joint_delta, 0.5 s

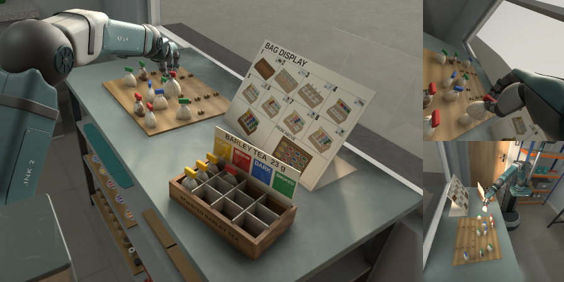R joints 49 33 77 13 -1, 557 -545 195, 22 -26 -94, 63 -70 34, 9, tips 15 35 123, 21 58 124, 4 60 124. Torso joints 473. Base. Camera -340 -110 642, 68 -46 -57, -53 -85 5

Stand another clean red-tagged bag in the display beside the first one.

R586377644491505491t501503499i500499500m500499500
